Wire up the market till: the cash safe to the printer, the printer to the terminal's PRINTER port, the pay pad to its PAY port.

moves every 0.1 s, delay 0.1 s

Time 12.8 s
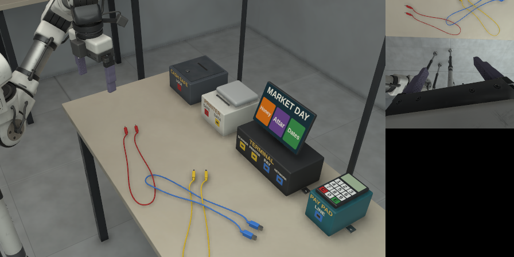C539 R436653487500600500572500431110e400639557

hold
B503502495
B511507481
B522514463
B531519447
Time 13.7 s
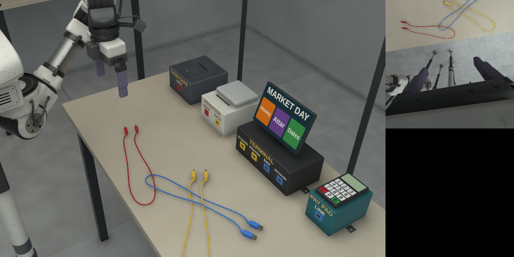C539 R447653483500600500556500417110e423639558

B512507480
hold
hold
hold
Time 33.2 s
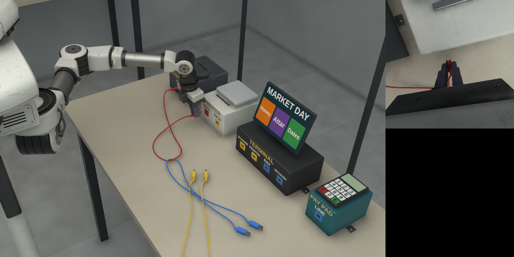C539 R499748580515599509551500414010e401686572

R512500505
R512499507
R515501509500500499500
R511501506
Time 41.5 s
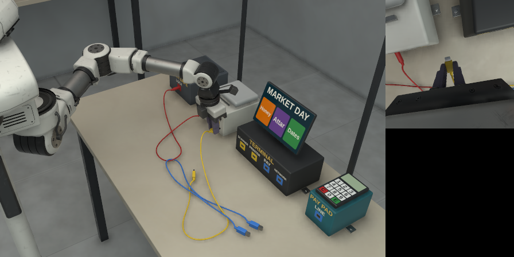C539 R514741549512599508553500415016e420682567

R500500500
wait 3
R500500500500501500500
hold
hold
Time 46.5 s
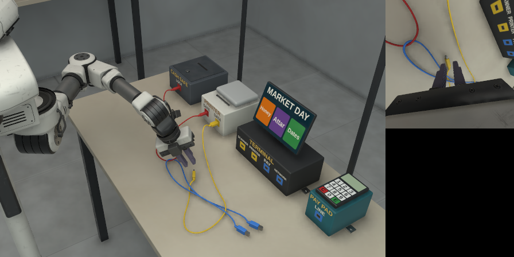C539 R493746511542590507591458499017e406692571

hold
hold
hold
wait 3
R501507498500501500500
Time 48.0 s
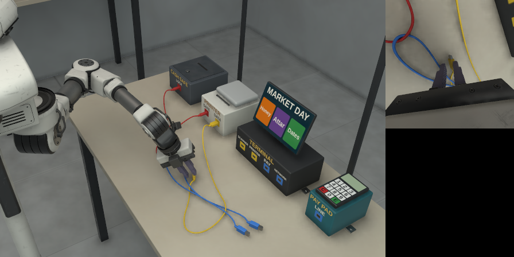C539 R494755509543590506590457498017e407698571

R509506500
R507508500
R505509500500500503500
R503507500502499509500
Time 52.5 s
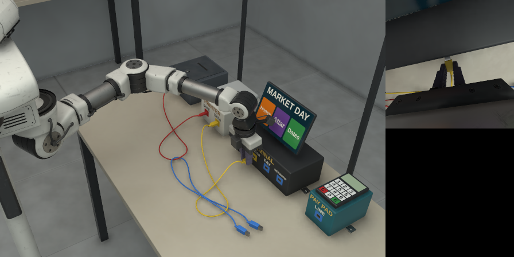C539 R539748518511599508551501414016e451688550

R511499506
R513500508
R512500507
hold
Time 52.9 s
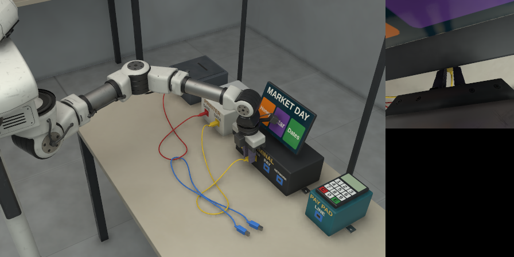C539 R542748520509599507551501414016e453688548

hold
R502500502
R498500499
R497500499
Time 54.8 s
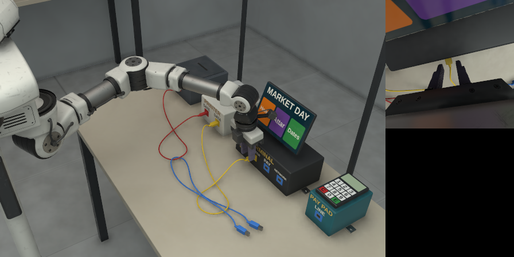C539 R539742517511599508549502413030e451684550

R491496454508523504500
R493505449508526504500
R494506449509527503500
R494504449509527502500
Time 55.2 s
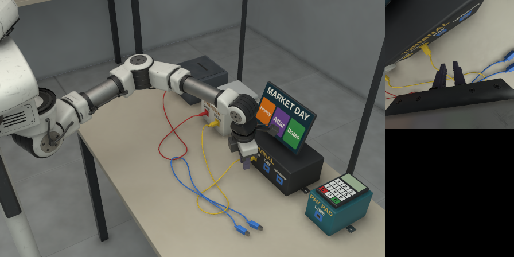C539 R535738499509598515519513403017e457680544

R494504449509527501500
R494504449509526500500
R495504449510526499500
R495504448509526499500
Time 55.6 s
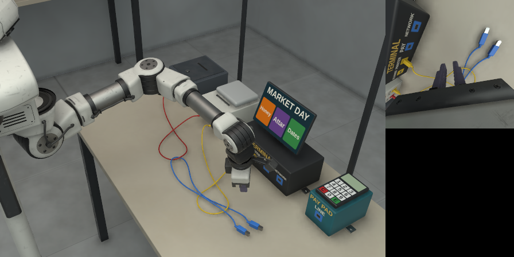C539 R533740480514596522485524404017e466677532

R496505449509526498500
R497508453508524497500
R497512460506520497500e512506476
R498517474503513498500e508510485
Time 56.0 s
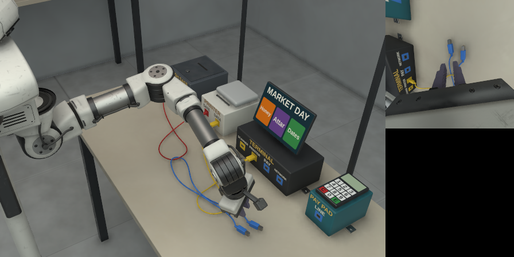C539 R531742457527592528449539423017e473675518

R499518489
R500511498500501499500
R500504500
R500501500500500500500
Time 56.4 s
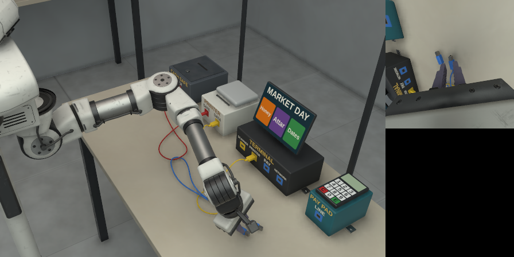C539 R531748450533590528442542431017e476679514

hold
hold
hold
hold
R506498503500498500500
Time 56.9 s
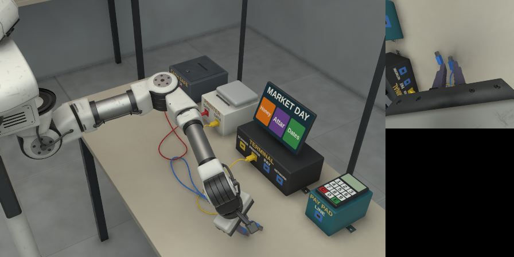C539 R531749450533590528442542431017e476679514

R512496506500496500500
R519495509500495500500
R522497510500494500500
R518501508500495500500
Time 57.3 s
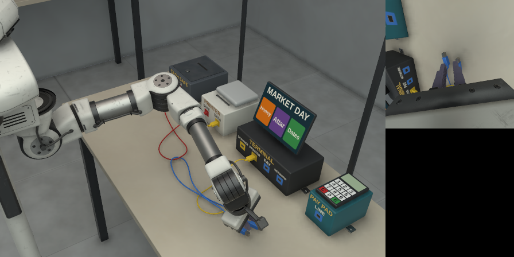C539 R536747453531590530446542428017e476679513

R510505505500497500500
R504505502
hold
hold
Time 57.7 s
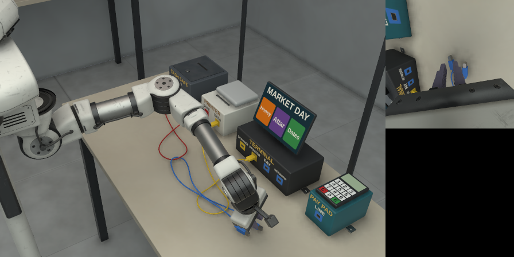C539 R540749455529590531448542425017e477680512

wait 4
R497506503
R494512507
R495516507
R497515504
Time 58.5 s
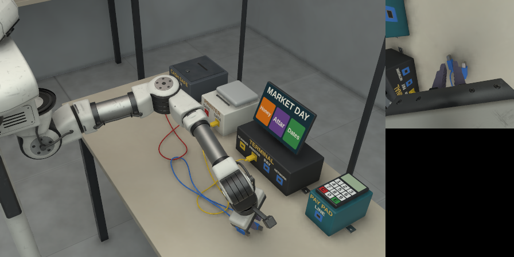C539 R539751456530590531448542426017e476681513

R498512501
R499508500
R502505502
R503504505
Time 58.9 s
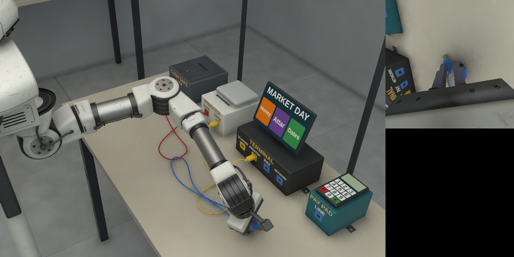C539 R538755457530590531449543426017e476682514

R505505507
R505506508
R504508506
R503508505498500501500
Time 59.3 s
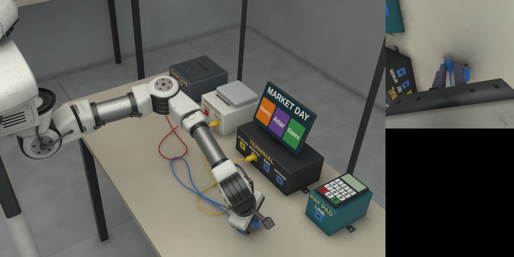C539 R540755459530590531449543426018e476682515

R502506503492501503500
R502507503485501506500
R502507503481501508500
R502507503481501508500e489523524
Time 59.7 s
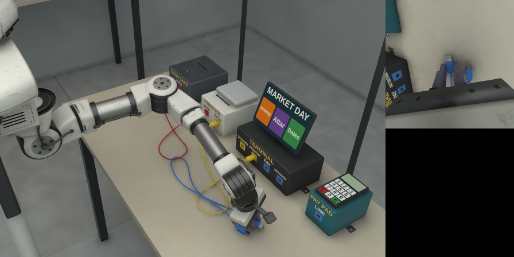C539 R540756460526594521446532422017e474685520

R502506502482501507500
R502506502483500506483
R502505502489500504500
hold
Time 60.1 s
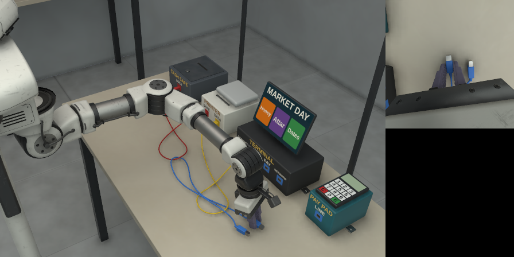C539 R540758460516599494443504418017e470693528

R502503502500500500500
hold
hold
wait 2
R500492500
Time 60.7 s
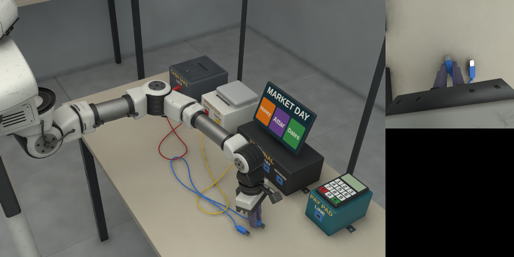C539 R541758460514598490443500418014e469694529

R501480502500498500500
R502468507499491499500
R503466514499482498500
R506474521499474496500
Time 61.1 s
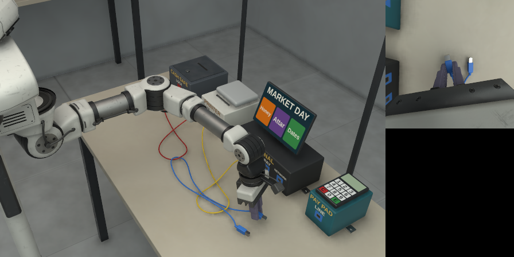C539 R541748462516598491451500413014e468690530

R507486524499470496500
R507492525499469496500
R507493526500469495500
R507494527500469495500
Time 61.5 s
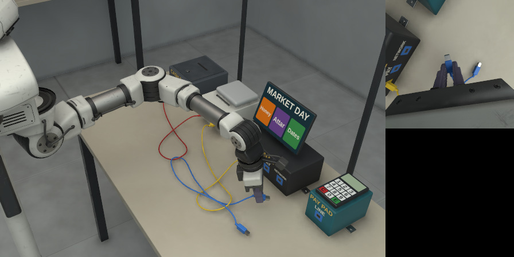C539 R544742472525597499491501400014e465685535

R508497528501469495500
R510499527501470496500
R510501525501473496500e501502499
R507502520502479497500e502504498
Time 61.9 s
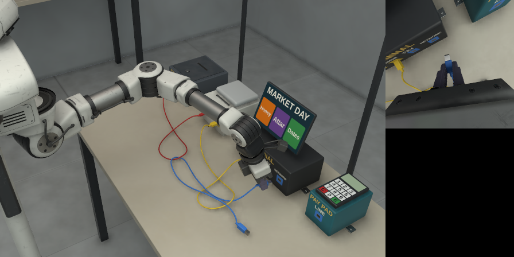C539 R548741484529595512535501406014e464682536

R505503514501486498500e502502498
R503502507501493499500e501498498
hold
R500500500
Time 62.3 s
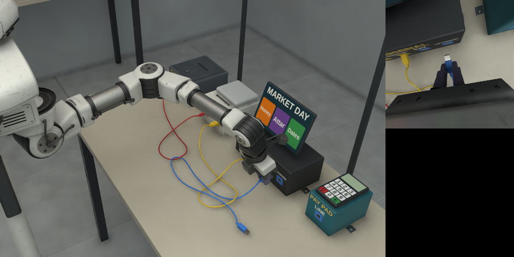C539 R549742489529594519551502414014e464683536

hold
hold
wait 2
R498504509
R495509519
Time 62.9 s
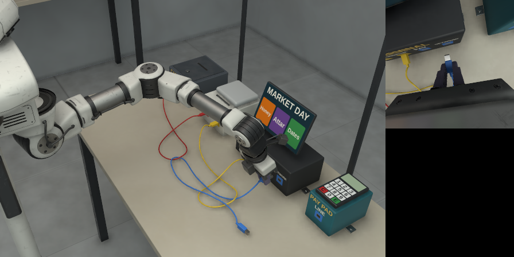C539 R549742489529594519551502414014e464683536

R492515529
R491517533500499500500
R496513529
R503507521
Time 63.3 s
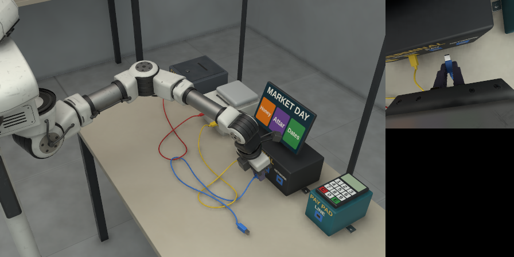C539 R547747499529594519551502414014e459685543

R509502513
R511501508
R512500506
R513499508500500499500
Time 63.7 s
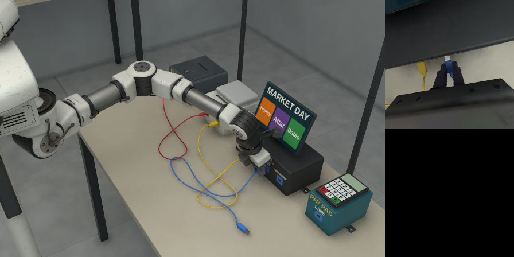C539 R549749506528594519551502414014e458686544

R512500507
hold
hold
R503500501
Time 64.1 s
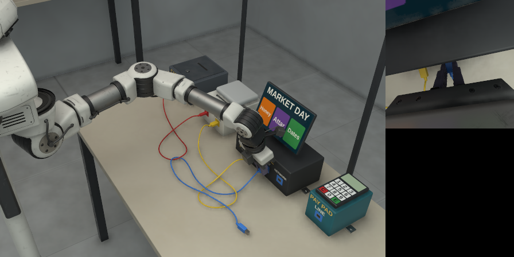C539 R551749507527594518551502414014e459686543

R499500499
R498500499
R498499499
hold
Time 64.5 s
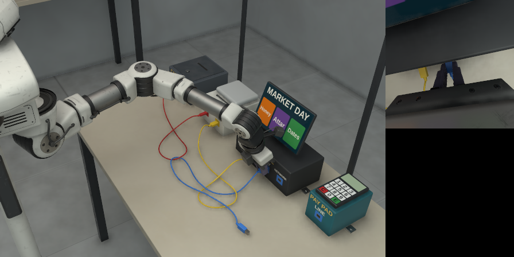C539 R551749507529594519551501414014e458686544

hold
R498499499500500500516
hold
hold
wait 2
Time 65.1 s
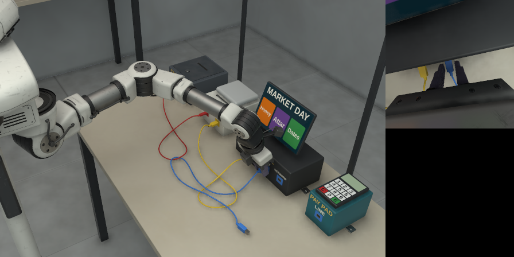C539 R550749507529594519551501414030e458686544

hold
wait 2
R497491498
R493480495
R486470491
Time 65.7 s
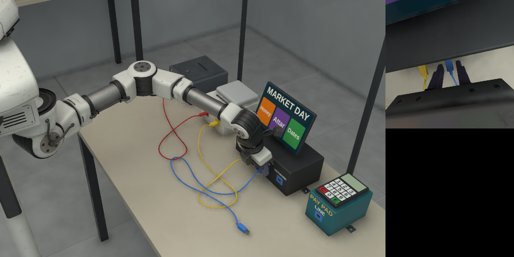C539 R550749507529594519551501414030e458685544

R480468488e492485506
R479475488
R482486490
R490495494
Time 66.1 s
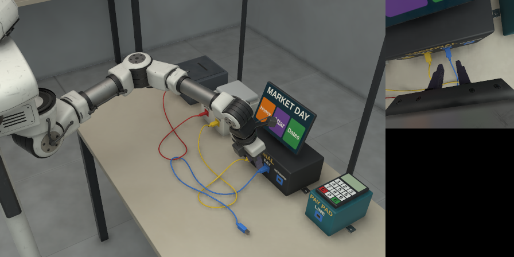C539 R543736502530594519551501414030e455679546

hold
hold
R500500500
hold
B500496500
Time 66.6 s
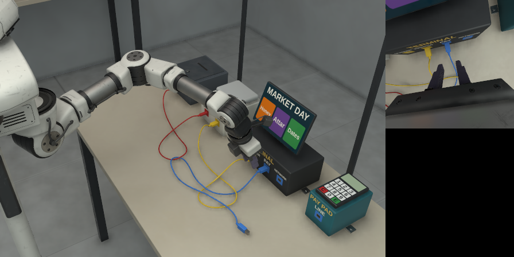C539 R540734500529594519551501414030e454678547

B500488500
B500478501
B500470501
B501465501
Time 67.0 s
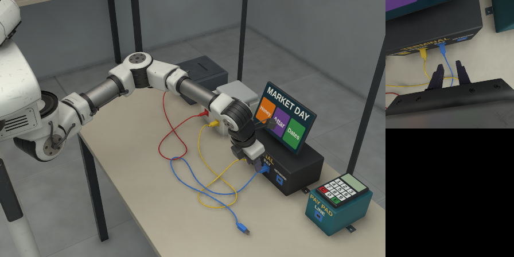C539 R542734497529594519552501414030e456678543

B501463500
B501463500
B500466501
B500472501
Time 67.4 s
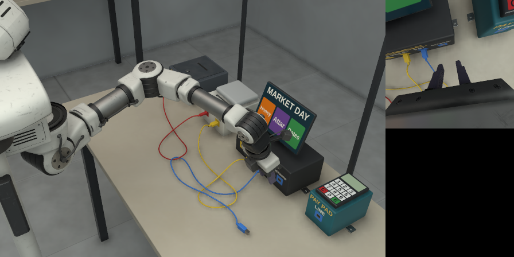C539 R551735483529594519552501414030e464678530

B500480500
B500488500
hold
hold
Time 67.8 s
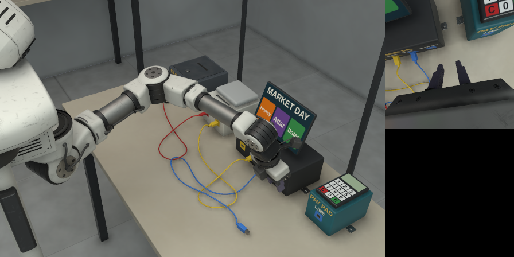C539 R555735476529594519552501414030e469678522

hold
hold
hold
R491495495
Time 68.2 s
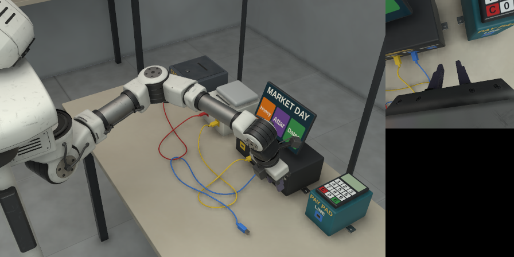C539 R555734477529594519552501414030e469678522

R481488489
R469480481
R459475475
R452471472
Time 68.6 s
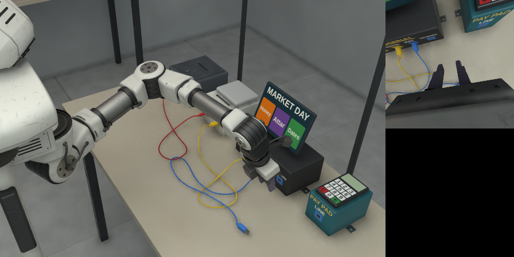C539 R546729471530594519552501414030e467675524

R450469471
R451470472e493481499
R455473474e496484497
R465480480
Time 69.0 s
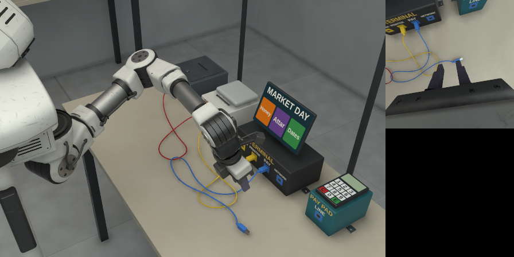C539 R526716459530593519552501414030e462666525

R477486486
R489493493
hold
hold
